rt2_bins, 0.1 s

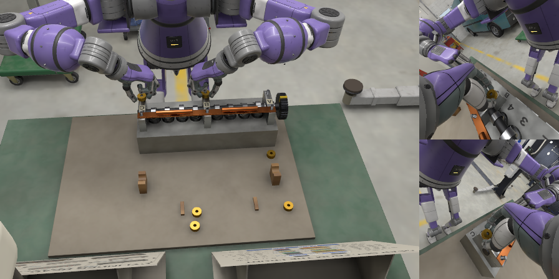R 353 -105 156, 1 -1 -100, -42 91 -1, 27, tips 15 27 124, 24 70 126, 6 68 125, -10 40 60. L 356 83 156, 0 0 -100, 34 94 0, 18, tips 16 -31 124, 23 -66 125, 6 -62 125, -10 -40 63. Base. Camera 1259 5 1001, -65 7 -76, 9 100 1

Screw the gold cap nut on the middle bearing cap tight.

0 128 128 128 127 129 170 179 128 128 128 128 127 128 128 128 128 128 128 128 128 128 128 128 129 85 247 128 128 128 128 128 128 128 128 127 128 128 127 128 128 128
